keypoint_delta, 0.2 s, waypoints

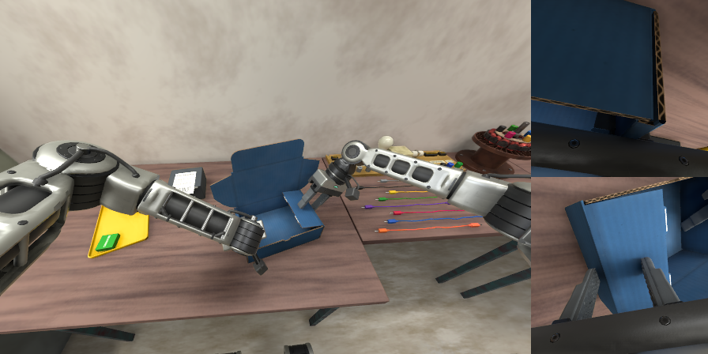R 137 454 346, -51 84 -18, -80 -54 -28, 51. L -75 514 280, -17 85 49, -94 0 -33, 9. Base. Camera 537, 0 69 72, 100 0 0

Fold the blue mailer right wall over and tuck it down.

R478496494543510514524527508 L498515499509498505492498499 B500500500
